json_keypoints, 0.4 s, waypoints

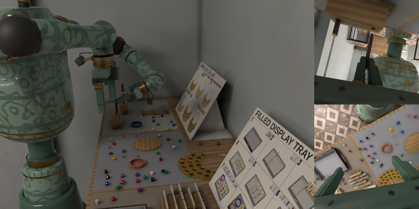R 364 -183 286, 0 0 -100, 0 100 0, 110. L 268 290 134, -88 -22 -42, 24 -97 0, 7. Base. Camera 650 -1083 591, -13 94 -32, 99 13 -4
{"right": {"points": [364.3, -183.0, 406.3, 364.2, -248.0, 286.3, 364.2, -118.0, 286.3]}, "left": {"points": [374.4, 316.6, 183.7, 271.7, 277.3, 133.8, 265.3, 303.4, 133.8]}, "base": [0.0, 0.0, 0.000]}

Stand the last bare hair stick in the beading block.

{"right": {"points": [364.2, -183.0, 406.3, 364.1, -248.0, 286.3, 364.1, -118.0, 286.3]}, "left": {"points": [374.2, 316.4, 180.5, 270.9, 280.1, 130.6, 266.0, 299.5, 130.6]}, "base": [0.2, 0.2, -0.001]}
